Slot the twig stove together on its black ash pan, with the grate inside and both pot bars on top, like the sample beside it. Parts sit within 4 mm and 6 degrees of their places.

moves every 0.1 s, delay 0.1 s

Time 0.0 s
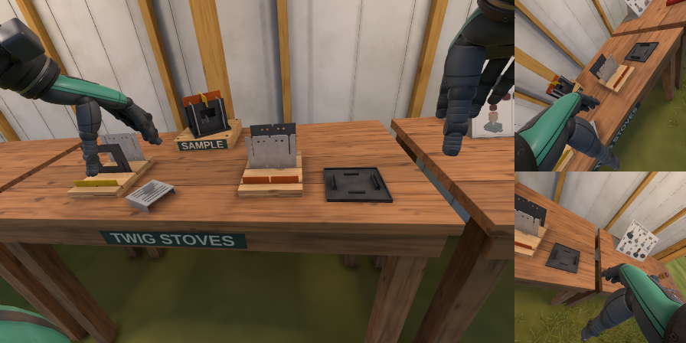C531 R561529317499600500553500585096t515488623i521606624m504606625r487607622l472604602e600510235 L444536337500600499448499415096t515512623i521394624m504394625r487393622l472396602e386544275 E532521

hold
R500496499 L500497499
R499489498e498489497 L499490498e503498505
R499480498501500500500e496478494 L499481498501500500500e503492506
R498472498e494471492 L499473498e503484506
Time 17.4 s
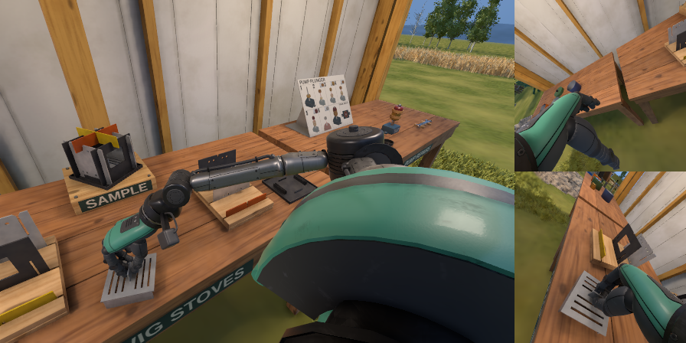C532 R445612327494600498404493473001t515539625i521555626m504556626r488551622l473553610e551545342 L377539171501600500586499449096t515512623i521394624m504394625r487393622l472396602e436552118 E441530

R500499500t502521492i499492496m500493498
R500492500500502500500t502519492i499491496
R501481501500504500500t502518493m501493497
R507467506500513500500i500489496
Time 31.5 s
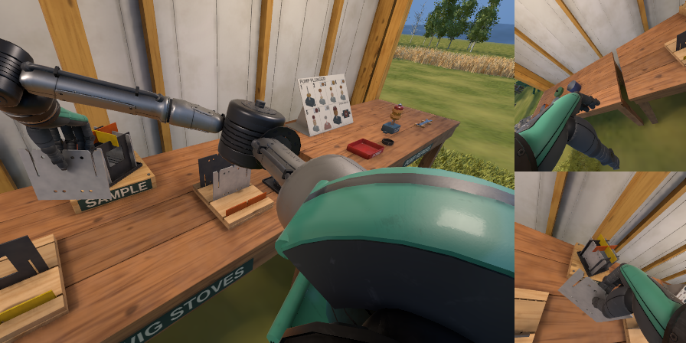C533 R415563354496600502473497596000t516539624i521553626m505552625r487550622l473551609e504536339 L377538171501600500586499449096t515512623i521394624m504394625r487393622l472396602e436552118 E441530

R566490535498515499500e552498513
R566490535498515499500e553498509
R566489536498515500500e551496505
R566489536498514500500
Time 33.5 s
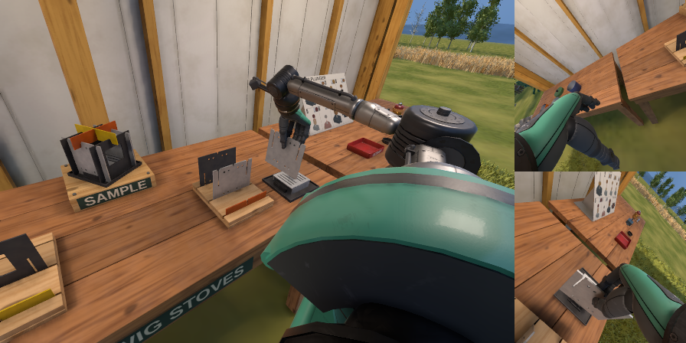C533 R534579417494600496567507574000t516539624i522552626m504551624r487550622l473551609e573532333 L378537171501600500586499449096t515512623i521394624m504394625r487393622l472396602e436551117 E441530

R503519501500505500500
R500508500
R500502499
hold
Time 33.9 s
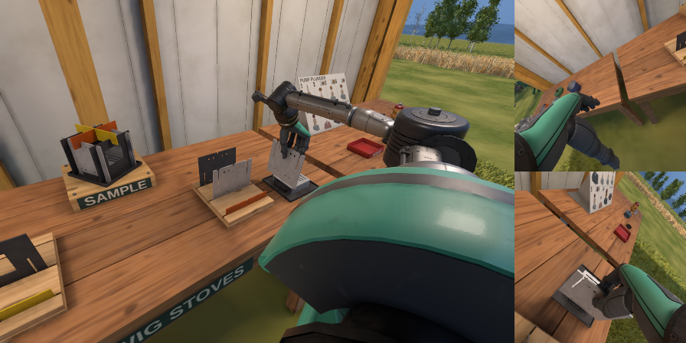C533 R536587418494600496571508570000t516539624i522552626m504551624r487550622l473551609e572532333 L378537171501600500586499449096t515512623i521394624m504394625r487393622l472396602e436551117 E441530

hold
hold
hold
R499497500
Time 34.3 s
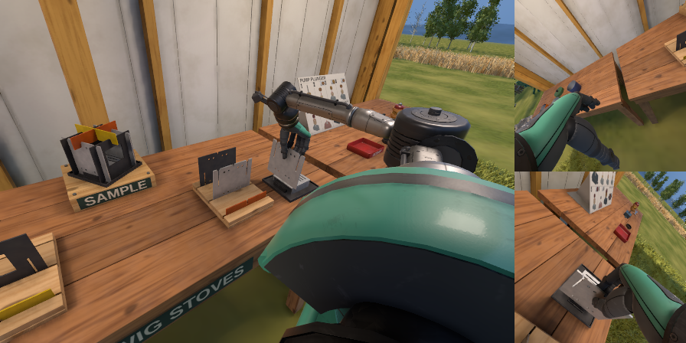C533 R536587418494600496571507570000t516539624i522552626m504551624r487550622l473551609e572532333 L378537171501600500586499449096t515512623i521394624m504394625r487393622l472396602e436551117 E441530

R499497499
hold
hold
hold
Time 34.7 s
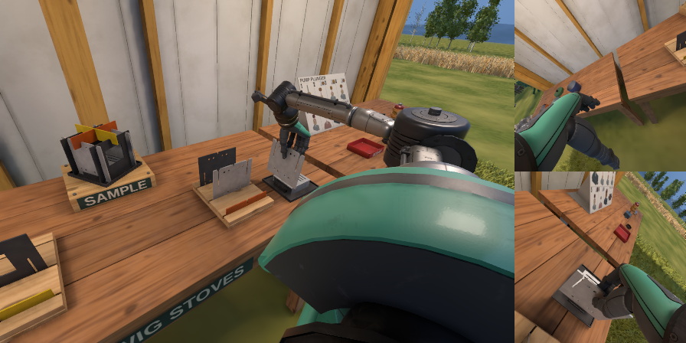C533 R535587418494600496571507570000t516539624i522552626m504551624r487550622l473551609e572532333 L378537171501600500586499449096t515512623i521394624m504394625r487393622l472396602e436551117 E441530

R503500501497501501500
R506502503495502502500
R505507502496501502500
R502511501t498517494
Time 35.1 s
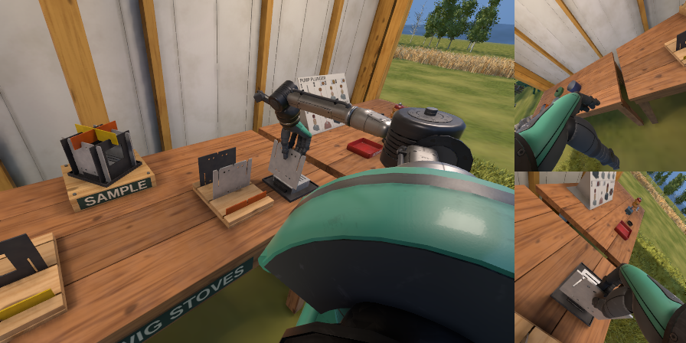C533 R537588418492599491572512569000t516539624i522552626m504551624r487550622l473551609e571533334 L378537171501600500586499449096t515512623i521394624m504394625r487393622l472396602e436551117 E441530

R503511500
R505508501
R503507504497500498500
R498506505495499495500
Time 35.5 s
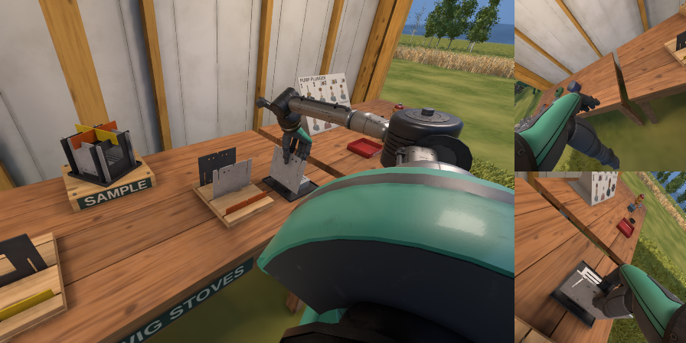C533 R538592419492599490571513569000t516539624i522552626m504551624r487550622l473551609e571533334 L378537171501600500586499449096t515512623i521394624m504394625r487393622l472396602e436551117 E441530

R491506503497499493500
R488505500501500491500
R487503498505500491500
R489501496508500494500
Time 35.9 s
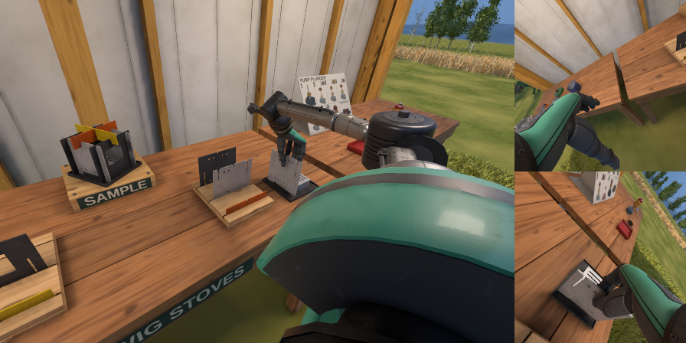C533 R535595420502599488572507569000t516539624i522552626m504551624r487550622l473551609e565535337 L378537171501600500586499449096t515512623i521394624m504394625r487393622l472396602e436551117 E441530

R497502493508500499500
R504505491508500503500
R505505493505500504500
hold
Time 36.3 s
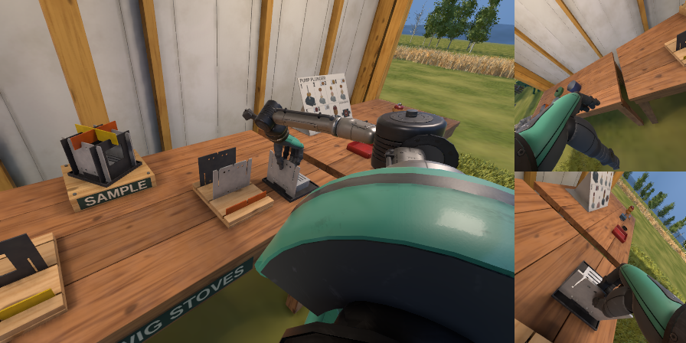C533 R534597418504600499572498569000t515539624i522552626m504551624r487550622l473551609e567535336 L378537171501600500586499449096t515512623i521394624m504394625r487393622l472396602e436551117 E441530

hold
hold
Rt499513495i498491496m500496498r500499500
R500499500t500504499i499497499m500499500
R500497500t500499500i500501500m500501500r500501500l500501500
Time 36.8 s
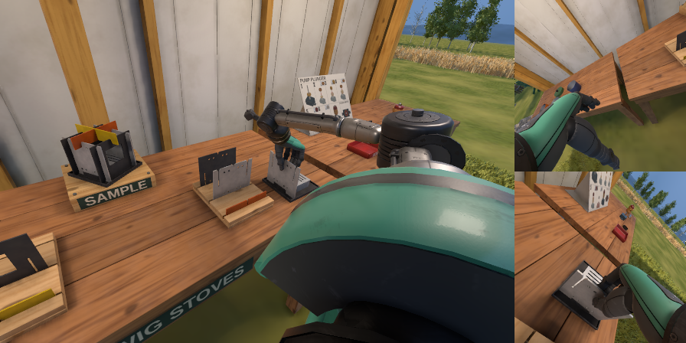C533 R535597417502600500572499569000t515539624i522552626m504551624r487550622l473551609e569534335 L378537171501600500586499449096t515512623i521394624m504394625r487393622l472396602e436551118 E441530

R500493500t500499500i501501500m500501500r500502500l500502500
R501480500t500499500i501502500m500502500r500503500l500503500
R500467500500498500500t500498500i500502500m500503500r500503500l500503500
R498458499500490500500t500495500i500507500m500506500r500507500l500506500
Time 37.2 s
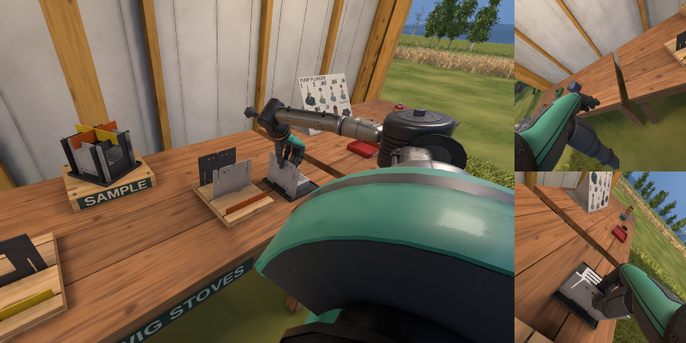C533 R535594417502600499572499569002t516536625i522554626m504553624r487552622l473553609e570533335 L378537171501600500586499449096t515512623i521394624m504394625r487393622l472396602e436551117 E441530

R494457497501481500500t500490500i500512500m500512501r501511500l499510500
R486464493502473500500t500493500i499510500r501508499l498512500e518496489
R476474489501468500500r500508500l500509500
R468486486501466501500
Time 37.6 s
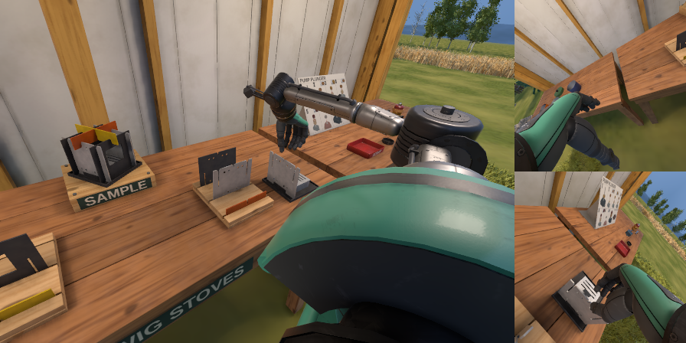C533 R530577416502600502549498587022t515528625i522566626m504565625r488562621l472566609e577531330 L377538171501600500586499449096t515512623i521394624m504394625r487393622l472396602e436551118 E441530

R464497485501466501500m500501500
R462504484501466501500
R463508484501466501500
R463511484501466501500
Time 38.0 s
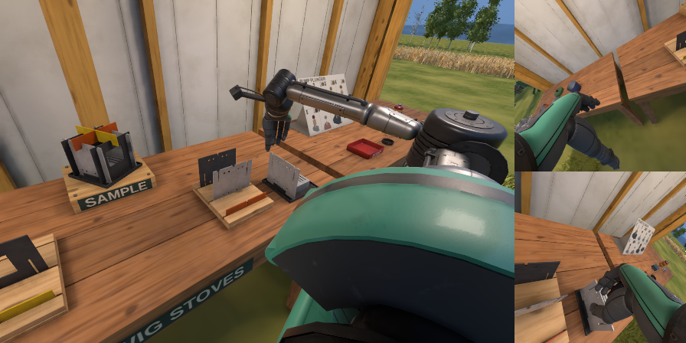C533 R517575410501600503508497600024t516527625i521566626m504566625r487566622l473568609e580531328 L377538171501600500586499449096t515512623i521394624m504394625r487393622l472396602e436551118 E441530

R464511484502466501500
R464511485501466501500
R466511486501468501500
R473509489501475501500
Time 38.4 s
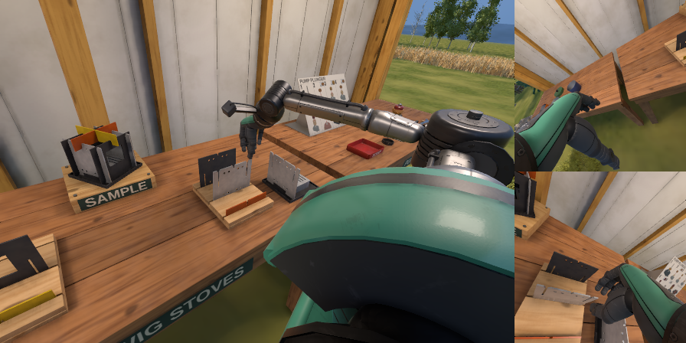C533 R502579404498600505460495592024t516527625i521566626m504566625r487567622l473568609e580531327 L377538171501600500586499449096t515512623i521394624m504394625r487393622l472396602e436551118 E441530

R482506492501483501500
R491503496500492501500
hold
hold
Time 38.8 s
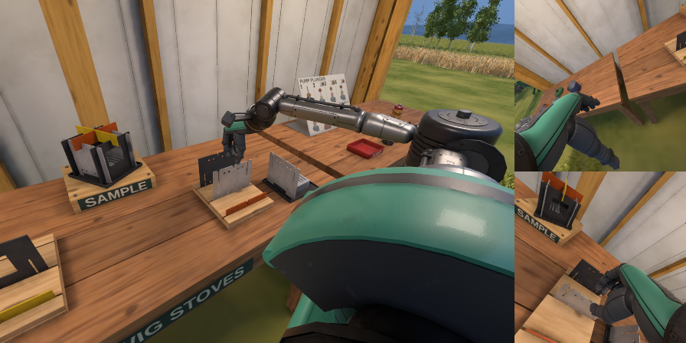C533 R493582401496600506437493578024t516527625i521566626m504566625r487567622l473568609e579531329 L377538171501600500586499449096t515512623i521394624m504394625r487393622l472396602e436551118 E441530

hold
hold
hold
R501501500
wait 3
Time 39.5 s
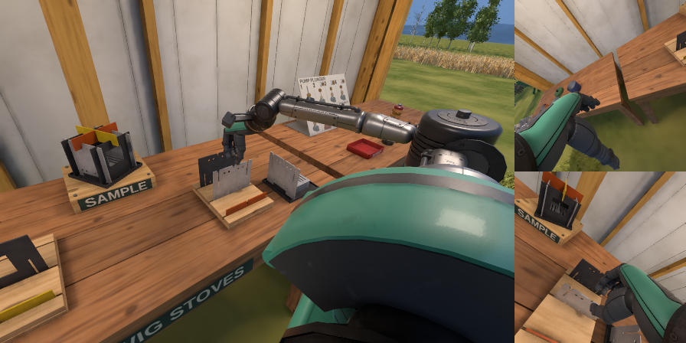C533 R494582401496600505437493578024t516527625i521566626m504566625r487567622l473568609e579531329 L377538171501600500586499449096t515512623i521394624m504394625r487393622l472396602e436551118 E441530

R499507500t499507500i500494500m500495500r500494500l500496500
R499515500500499499500
R499523500t500507500i500493500m500495500r500494500l500495500
R500526500t500506500i500493500m500494500r500494500l500496500
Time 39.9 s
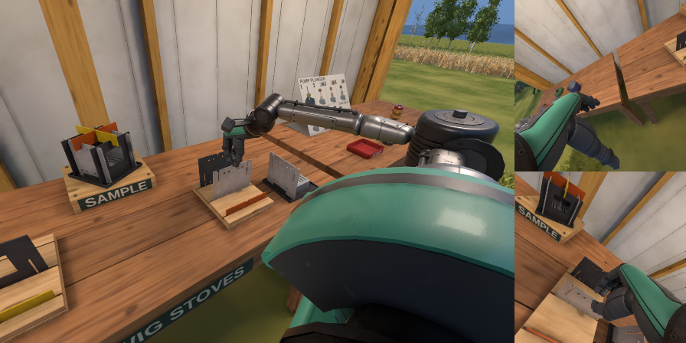C533 R493586401496600505437494577013t515533625i521561626m504562626r487561622l473565609e578531329 L377538171501600500586499449096t515512623i521394624m504394625r487393622l472396602e436551118 E441530

R500524499t500506500i500493500m500495500r500494500l500496500e497505503
R500519499t500506499i500493499m500494499r500494500l500496500
R500510500500500501500t500506499i500494499m500494499r500494500l500496500
R500505500t500502499i500498499m500495500l500496500
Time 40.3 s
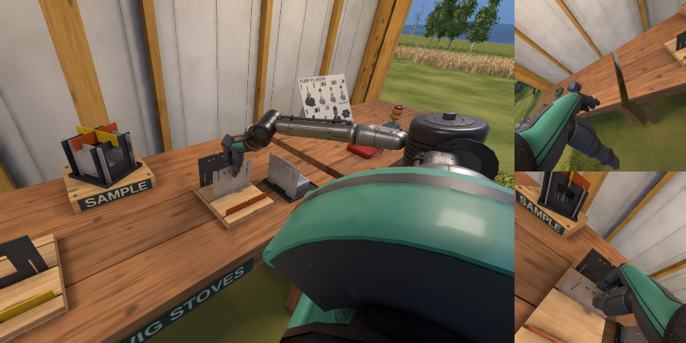C533 R493596400496600505437494577001t515539625i521554626m504555625r487554622l473560609e577533330 L377538171501600500586499449096t515512623i521394624m504394625r487393622l472396602e436551118 E441530

Rt500506498i500497499m500501500r500498499l500494500
Rt501514495i499494498m500500499r501497499l500493500
Rt502520493i499491497m500498498
Rt503521492i499489496m500496498r501496498
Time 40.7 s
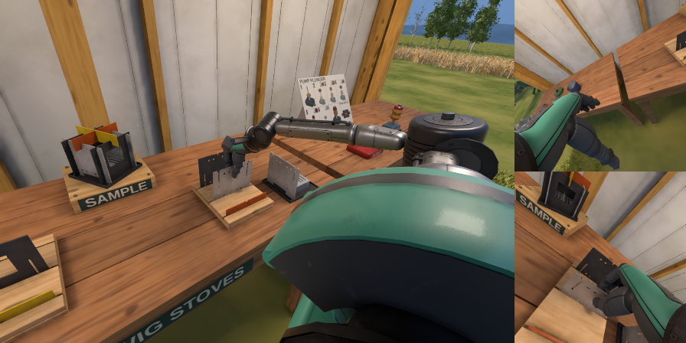C533 R493596401496600505437494577000t515540625i521553626m504554625r487553623l472553609e577533330 L377538171501600500586499449096t515512623i521394624m504394625r487393622l472396602e436552118 E441530

Rl501499500
R500499500
R500495500500502500500t502520492l501498499
R501487501500503500500l500498499
R502475502501506500500
